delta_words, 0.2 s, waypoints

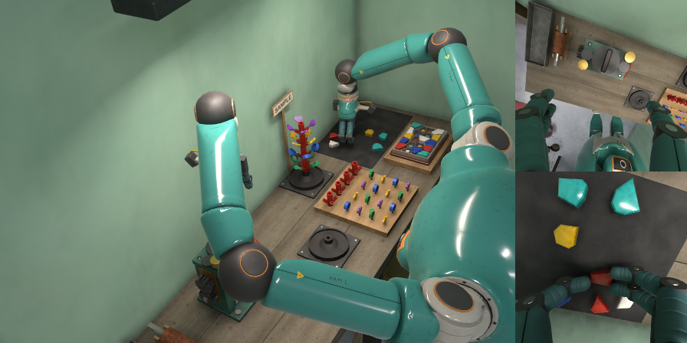R 154 1068 1435, 0 100 0, -31 0 -95, 24, tips 0 -22 129, 12 19 131, -12 18 131. L -144 773 842, 0 100 0, 34 0 94, 126, tips 0 75 145, 12 -74 147, -12 -74 147. Base. Camera 1080, -8 63 77, 99 13 0

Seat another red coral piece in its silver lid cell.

R right 29 up 22 near 13 close 15t500502499i500498500m500499499 L right 1 B500500500
